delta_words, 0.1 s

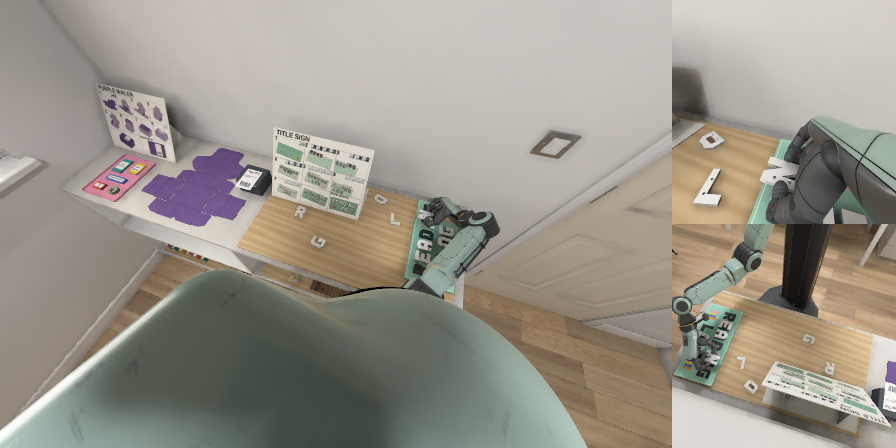R 377 781 522, -48 86 18, 37 1 93, 20, tips 22 29 129, 23 82 131, 8 54 76, -13 52 67. Base. Head 41 58. Camera 843, 0 85 52, 100 0 0

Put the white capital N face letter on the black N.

R right 19 down 9 away 1 ccw 3 close 15t500509497i501490496m500500501r500500500 B500500500
